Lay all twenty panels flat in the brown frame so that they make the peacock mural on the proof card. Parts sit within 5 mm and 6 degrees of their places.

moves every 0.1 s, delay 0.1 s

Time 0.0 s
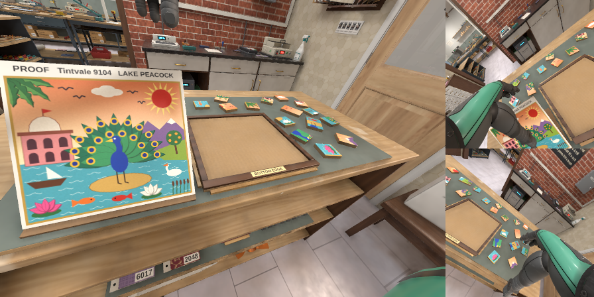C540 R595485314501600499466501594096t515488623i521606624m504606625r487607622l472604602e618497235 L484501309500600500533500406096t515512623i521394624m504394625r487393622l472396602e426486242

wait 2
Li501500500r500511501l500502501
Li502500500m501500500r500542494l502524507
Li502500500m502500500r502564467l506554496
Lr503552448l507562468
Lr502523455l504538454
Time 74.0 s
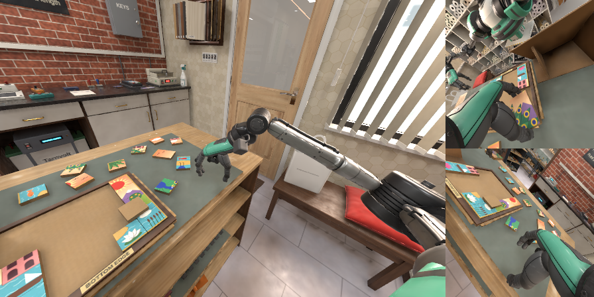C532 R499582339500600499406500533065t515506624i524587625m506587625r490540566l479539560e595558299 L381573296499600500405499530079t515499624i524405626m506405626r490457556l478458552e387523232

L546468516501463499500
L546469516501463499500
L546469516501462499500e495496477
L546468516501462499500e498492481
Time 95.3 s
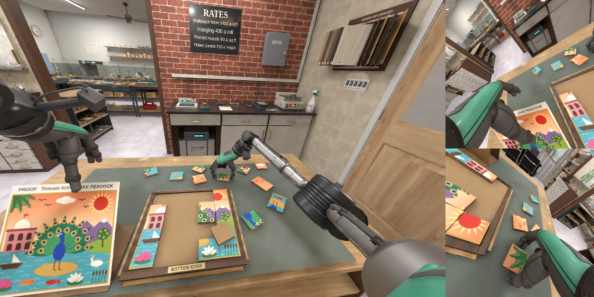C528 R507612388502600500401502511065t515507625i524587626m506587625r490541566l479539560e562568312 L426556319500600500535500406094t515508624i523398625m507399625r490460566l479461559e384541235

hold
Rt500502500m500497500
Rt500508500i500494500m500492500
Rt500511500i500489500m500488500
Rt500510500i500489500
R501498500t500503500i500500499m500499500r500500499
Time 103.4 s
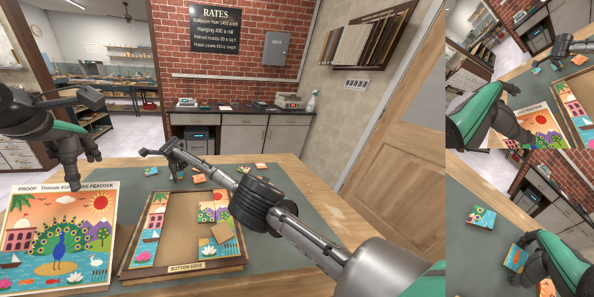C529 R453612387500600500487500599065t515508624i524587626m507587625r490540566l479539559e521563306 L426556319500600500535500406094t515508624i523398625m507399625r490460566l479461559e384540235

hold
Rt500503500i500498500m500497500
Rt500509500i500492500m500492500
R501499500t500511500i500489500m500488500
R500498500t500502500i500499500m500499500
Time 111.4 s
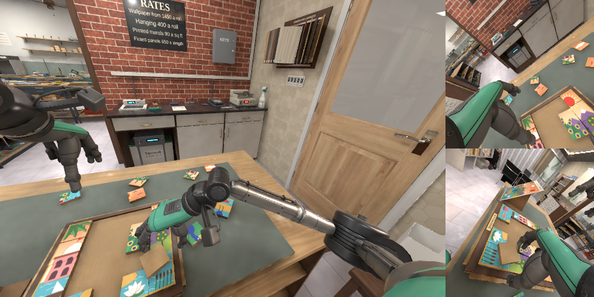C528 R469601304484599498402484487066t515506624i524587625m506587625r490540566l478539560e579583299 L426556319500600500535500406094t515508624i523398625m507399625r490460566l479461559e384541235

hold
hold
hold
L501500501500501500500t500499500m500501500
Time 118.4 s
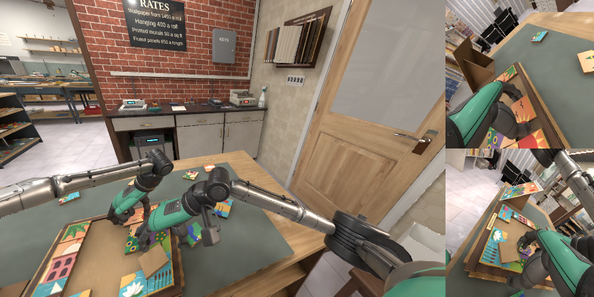C528 R469601304484599498402484487066t515506624i524587625m506587625r490540566l478539560e579583299 L435610331500600500593499536051t515486624i524420625m506419625r490458556l478458551e417545269

hold
L500501501t500496500i500503500m500502500
Lt500499500i501500500m500501500
L500500501501500499500t500501500i500499500m500499500
L499499500502499497500t500502500i500498500m500498500
L498497501504496492500t500502500i500497500m500497500
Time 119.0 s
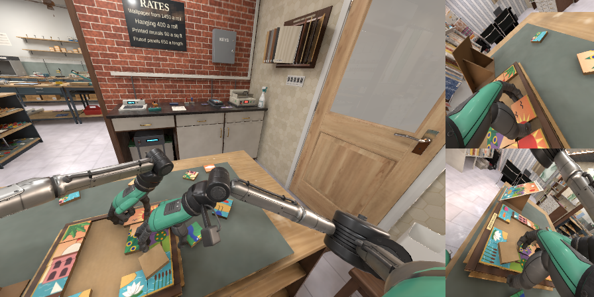C528 R469601304484599498402484487066t515506624i524587625m506587625r490540566l478539560e579583299 L435610332501600501593499537054t515488624i524419625m506419625r490458556l478458551e417545269

L497496501505493488500t500503500i500497500m500496500
L500496502504494490500t500505500i500495500m500494500r500501502l500501501
L504498503503497494500r500502506l501502505
L510499506i500496500m500498500l500501504
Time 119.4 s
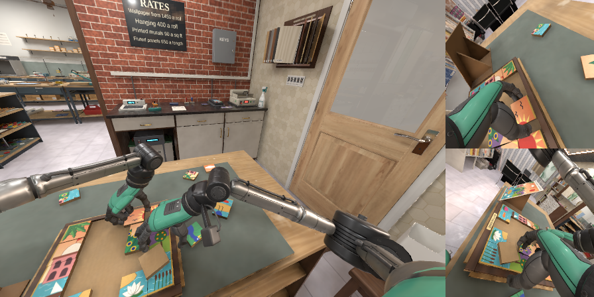C528 R469601304484599498402484487066t515506624i524587625m506587625r490540566l478539560e579583299 L435608333514599507589484543063t515492624i524415625m506414625r490458557l478459552e412545267

L513500507l500501503
L512500506r500500502l500500502
L508500504r500500502
L503500502500500499500i499501500r500500502l500500502
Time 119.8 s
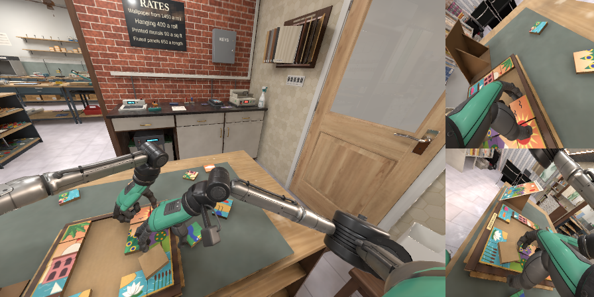C528 R469601304484599498402484487066t515506624i524587625m506587625r490540566l478539560e579583299 L440608335515599508588483543067t515493624i524411625m506412625r490460563l478460556e415546268

Lr500500502
Li500502500r500500502l500500502
Li500502500r500500502
Lt500503500i500499500m501498500
L499499500t500504500i500497500m501497500
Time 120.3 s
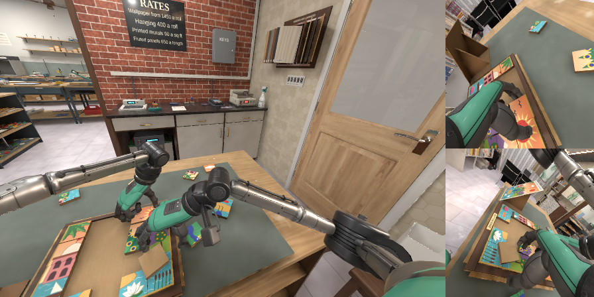C528 R469601304484599498402484487066t515506624i524587625m506587625r490540566l478539560e579583299 L440608335516598508588482543067t515494624i524412625m506412625r490460566l478460559e416546269

L497497499500501500500i500496500l501501501
L496492500501504499500
L497486502503508497500i500499500
L496475504505515494500m499500500e481484488
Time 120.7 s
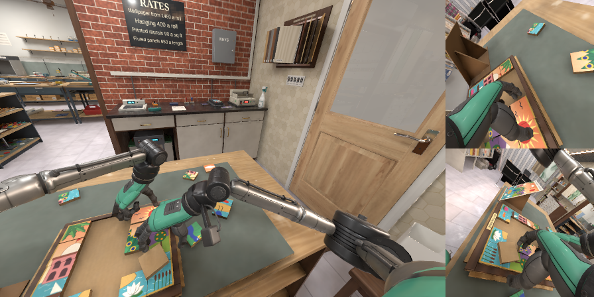C528 R469601304484599498402484487066t515506624i524587625m506587625r490540566l478539560e579583299 L439605336518598509590480538073t515497624i524409625m507409625r490460566l479461560e413544267

L495466504507523491500e473480481
L493463502510531488500
L491467498512537486500
L490473494513541485500
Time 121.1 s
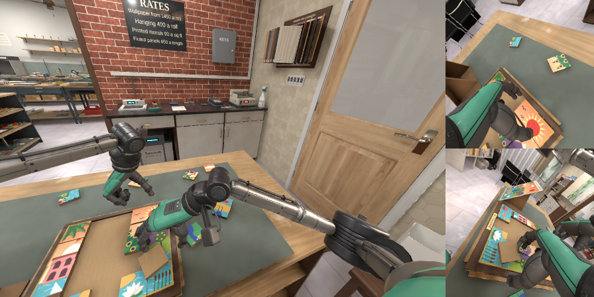C528 R469601304484599498402484487066t515506624i524587625m506587625r490540566l478539560e579583299 L437591336538592510593463493074t515497624i524409625m506409625r490460566l479461560e399538256

R498500500 L490478492514542484500
R493500499500499500500 L490483490514541484500e469509458
R485500497500497501500 L491486489513541484500
R470501495500494501500 L491486489513542485500
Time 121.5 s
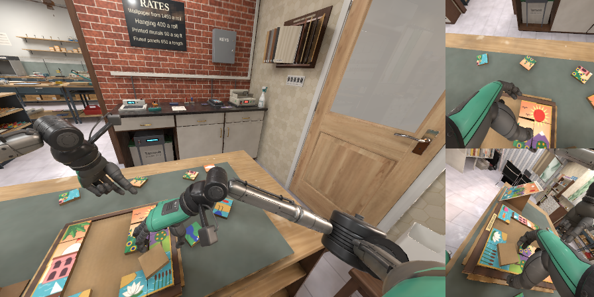C528 R466601303484599498402484485066t515506624i524587625m506587625r490540566l478539560e576584300 L434582332560580496560452436074t515497624i524409625m506409625r490460566l479461560e386542239

R456502494499492502500 L491486490513542484500
R449504493499491502500 L491487491513541484500
R451504493499491502500 L492487491513541484500
R464504495500493502500 L493486490514542484500
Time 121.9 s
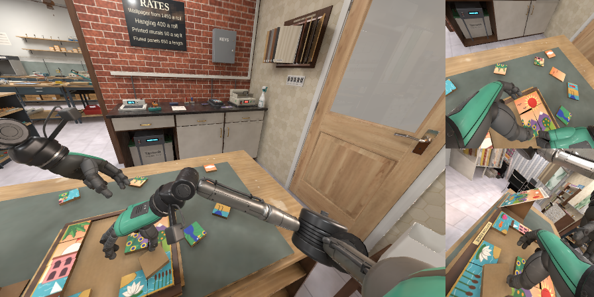C528 R448602301482598495405482475066t515506624i524587625m506587625r490540566l478539560e561585303 L431576327567570474509459409074t515497624i524409625m506409625r490460566l479461560e384547235

R480505497500496502500 L495486490514542484500
R492503499 L496487491512538486500e517504528
L498488492510532488500
R500500500 L498490494508523492500
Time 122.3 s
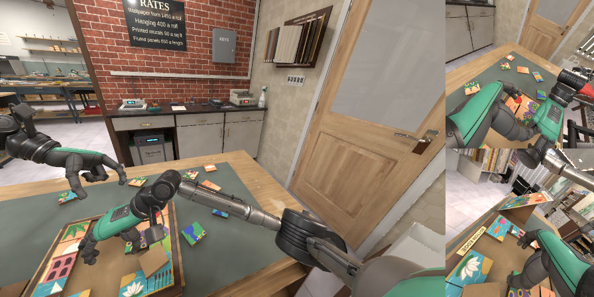C529 R440604299481598493407480470066t515506624i524587625m506587625r490540566l478539560e550586303 L428569322558563448445483418074t515497624i524409625m506409625r490460566l479461560e390552246

L499495496505515495500
L499497498502507498500
hold
L500500500500500500500
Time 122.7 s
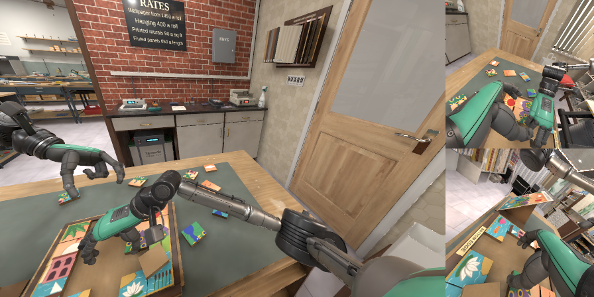C529 R440604299481598494407480470066t515506624i524587625m506587625r490540566l478539560e551586303 L427568321553563443434489426074t515497624i524409625m506409625r490460566l479461560e393551250

hold
R501501500
R502505499501499500500
R502509499
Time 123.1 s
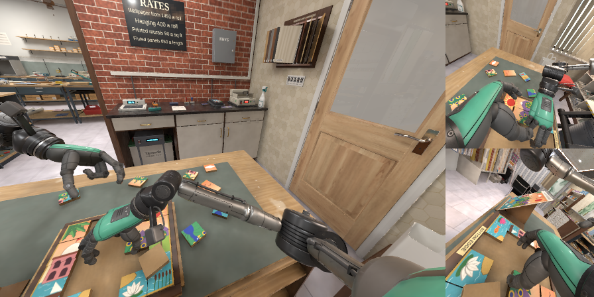C529 R441605299481598494407480469066t515506624i524587625m506587625r490540566l478539560e551586302 L427568321554562443434489426074t515497624i524409625m506409625r490460566l479461560e394552250

R501510500501499500500
R500507501
R500503502
R500500504
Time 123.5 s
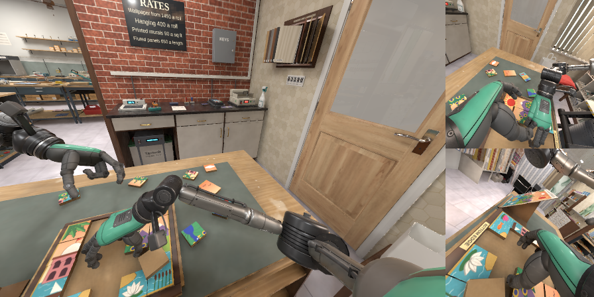C529 R441608300481598495407480468066t515506624i524587625m506587625r490540566l478539560e552587302 L427568321554562443434489426074t515497624i524409625m506409625r490460566l479461560e394552250

R500499506
R501499507
hold
hold
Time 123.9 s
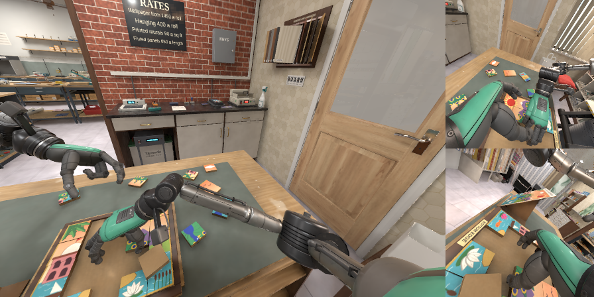C529 R441608302481598494407480468066t515506624i524587625m506587625r490540566l478539560e552587302 L427568321554562443434489426074t515497624i524409625m506409625r490460566l479461560e394552250

R500500500
Rt499501500
R500499500t499498500i500503500m500503500
R501494498
R501489497i500502500
R503486498500499499500 L500499499
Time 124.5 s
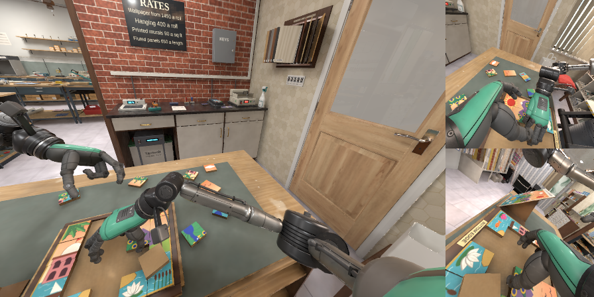C529 R441606302481598495407480468071t515504624i524590625m506590625r490540566l478539560e552586302 L427568321554562443434489426074t515497624i524409625m506409625r490460566l479461560e394552250

R508484499500497499500
R521485497503489496500
R533488495505480492500
R540494494506475489500
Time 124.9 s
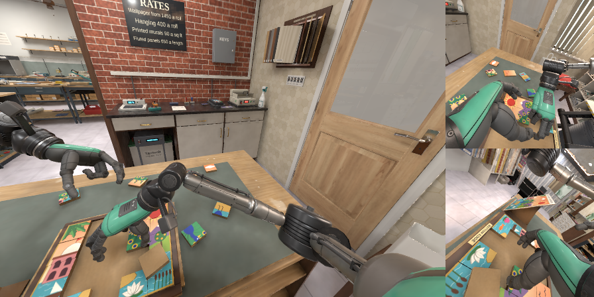C529 R449600300488599496412487454071t515504624i524590625m506590625r490540566l478539560e554582305 L427568321554562443434489426074t515497624i524409625m506409625r490460566l479461560e393552250

R540500494506474488500
R530506495504481491500
R518509497502490495500
R508507498500496498500
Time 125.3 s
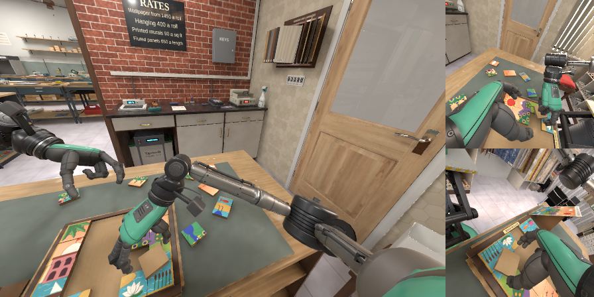C528 R462601299500600501426500432071t515504624i524590625m506590625r490540566l478539560e556579307 L427568321554562443434489426074t515497624i524409625m506409625r490460566l479461560e393552250

hold
hold
hold
R500506500t500502500i500499500m500499500
R500512500501500500500t500507500i500497500m500497500r500500499l501500499
